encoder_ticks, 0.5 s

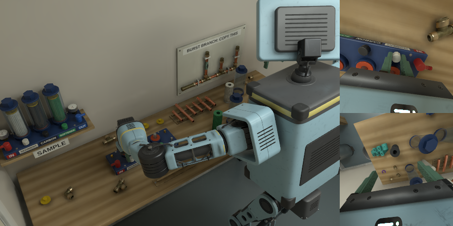R joints 109 65 -87 113 -82 99 -131, 402 -331 273, 0 1 -100, 0 100 1, 110. L joints 72 74 -79 86 83 -74 12, 415 535 52, -1 1 -100, 1 100 1, 23. Torso joints 508. Base. Camera -504 876 1190, 64 -39 -67, -54 -84 -2
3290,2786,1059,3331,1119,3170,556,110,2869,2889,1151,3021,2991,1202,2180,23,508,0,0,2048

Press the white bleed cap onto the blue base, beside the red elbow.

3292,2779,1059,3326,1120,3172,558,110,2848,2872,1147,2992,2989,1229,2170,0,507,0,0,2048
